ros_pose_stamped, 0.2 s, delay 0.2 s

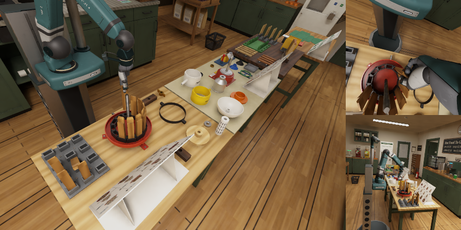R 429 109 1031, 51 -32 -80, -68 42 -60, 0, tips 18 54 118, 23 63 91, 5 64 94. Base. Camera 989 -294 1585, -38 59 -71, 75 65 13
pose: {position: {x: 0.4293, y: 0.1091, z: 1.0310}, orientation: {x: -0.462, y: 0.829, z: -0.277, w: 0.153}}
gripper: {position: 0.0000}
thumb: {thumb_x: 0.0179, thumb_y: 0.0541, thumb_z: 0.1176}
index: {index_x: 0.0226, index_y: 0.0631, index_z: 0.0911}
middle: {middle_x: 0.0047, middle_y: 0.0639, middle_z: 0.0936}
base: {forward: 0.0000, left: 0.0000, turn_left: 0.000}

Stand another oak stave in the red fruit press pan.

pose: {position: {x: 0.4296, y: 0.1134, z: 1.0086}, orientation: {x: -0.483, y: 0.816, z: -0.273, w: 0.160}}
thumb: {thumb_x: 0.0199, thumb_y: 0.0621, thumb_z: 0.1136}
index: {index_x: 0.0226, index_y: 0.0629, index_z: 0.0911}
middle: {middle_x: 0.0047, middle_y: 0.0635, middle_z: 0.0936}
